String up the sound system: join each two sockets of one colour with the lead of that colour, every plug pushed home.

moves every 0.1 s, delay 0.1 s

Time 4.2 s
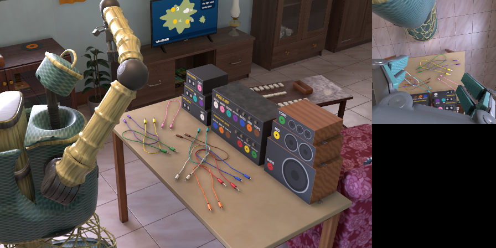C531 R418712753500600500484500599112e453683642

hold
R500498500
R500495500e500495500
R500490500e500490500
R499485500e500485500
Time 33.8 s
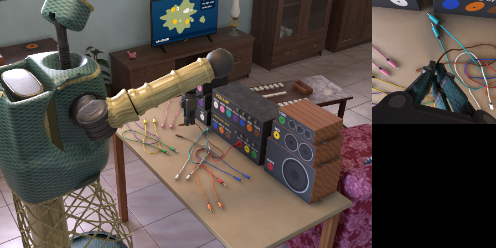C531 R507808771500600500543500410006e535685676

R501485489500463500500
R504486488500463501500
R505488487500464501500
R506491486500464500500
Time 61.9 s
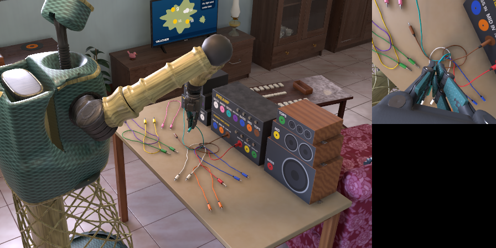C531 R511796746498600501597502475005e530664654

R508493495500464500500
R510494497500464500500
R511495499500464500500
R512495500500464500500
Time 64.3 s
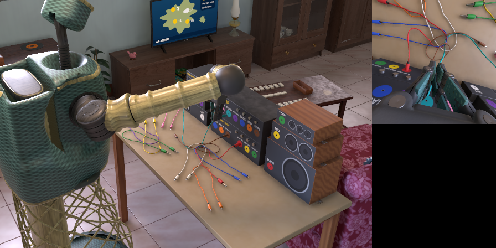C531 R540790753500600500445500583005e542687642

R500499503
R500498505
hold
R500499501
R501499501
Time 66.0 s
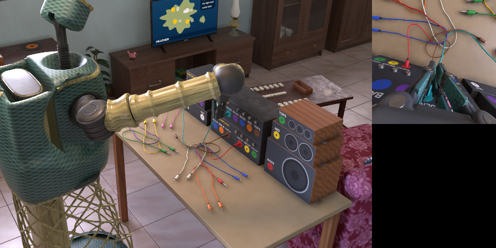C531 R544789756499600499445500583005e542689646

hold
R502500501
R500500499501500499524
R499500499
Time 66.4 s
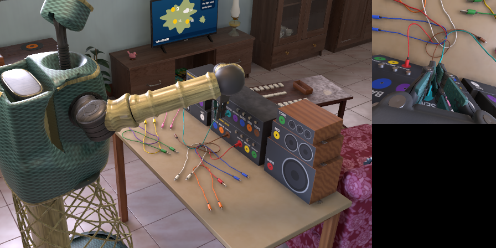C531 R544789756499600499445500583005e542689645

hold
hold
hold
hold
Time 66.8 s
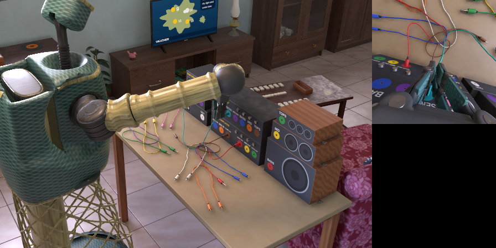C531 R544789756499600500445500583009e542689645

hold
hold
R499497500
R494486500500498500500
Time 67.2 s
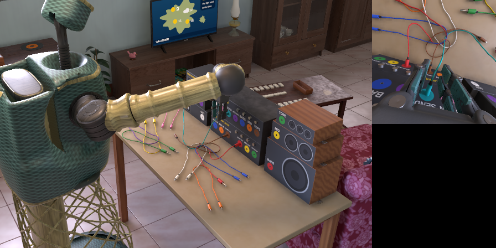C531 R544789756500600500445500583030e542688645

R486475502500496500500
R471470510500493499500
R456473518500490500500
R448483525500487500500
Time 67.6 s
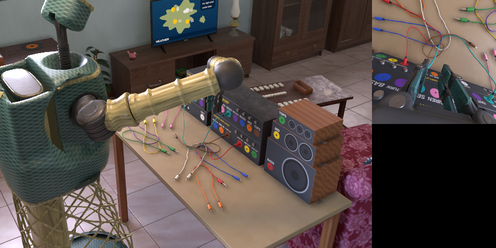C531 R534779759500600500438500579030e541684645

R445495528499485500500
R445505529499484500500
R446511530500483501500e492500542
R447515530501482501500
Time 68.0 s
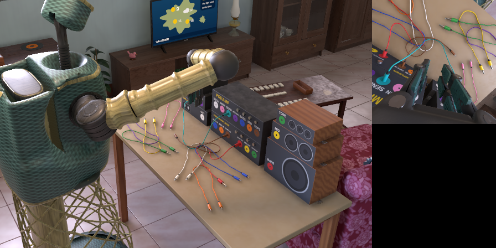C531 R511778771501600499422501562030e537680659

R447518529501481501500
R448522529500481500500
R450525529500481500500
R451528529500482501500
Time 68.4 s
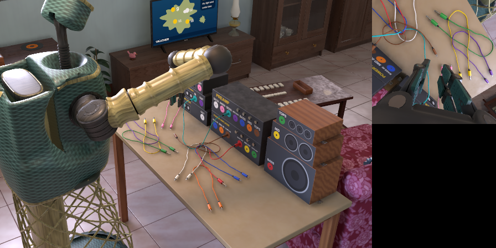C531 R488786783501600500407501538030e533683679

R452530528501482501500
R454532527501482500500
R455534526501483500500
R456537525501485500500
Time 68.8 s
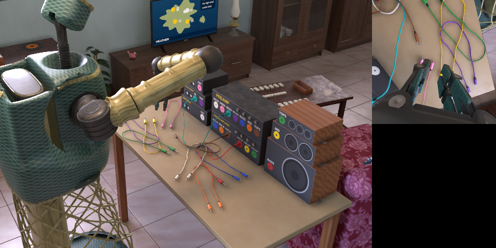C531 R467800795500600499401500511030e525692700

R459539524501486500500
R465539521500488500500
R473536517500490500500
R483529510501494500500
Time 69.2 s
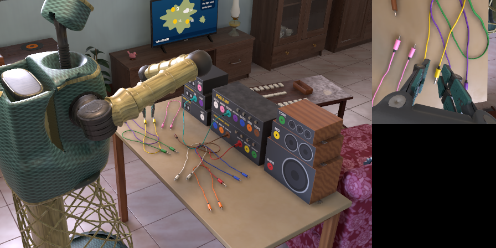C531 R450817805500600499400500491030e516704718

R492521505
R498512501501499500500
R499506500
hold
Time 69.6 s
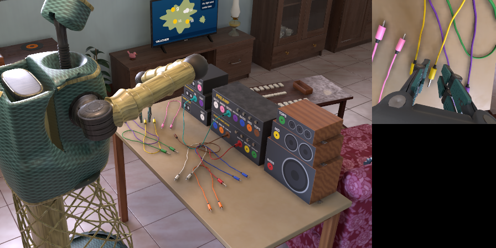C531 R447825807500600500401500486030e512711724

hold
hold
R500505500500500500489
R500510500
R500509500
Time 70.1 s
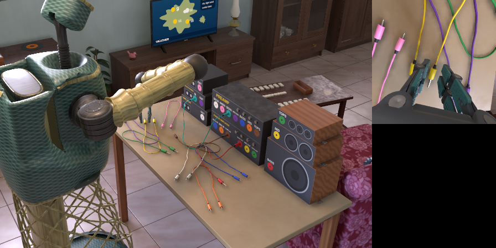C531 R446826807500600500401500486030e512712724

R500505500
R500505499
R500507500
R500507500
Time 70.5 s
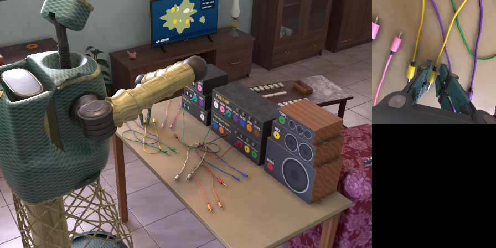C531 R447829807500600500401500486019e512714725

R500505500
hold
hold
R500500500
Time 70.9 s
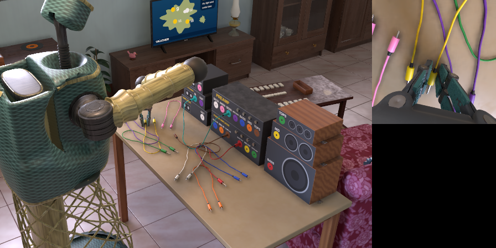C531 R447831807500600500401500486019e512715725

R500500499
R501499492
R502499486
R502500483
R501500484
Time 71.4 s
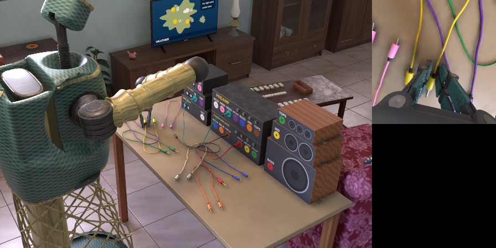C531 R447831803500600500401500486019e513714723

R501500490
hold
hold
hold
